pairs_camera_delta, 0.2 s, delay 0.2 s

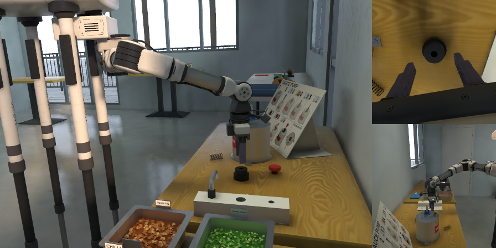R 187 109 1099, 6 97 25, -2 25 -97, 66. Base. Camera 467, -5 -97 -25

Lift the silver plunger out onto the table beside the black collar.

position x=+1 y=+25 z=+6 rotation rx=+0.1 ry=+0.1 rz=+0.0 | base forward=+0 left=+0 turn_left=+0.0
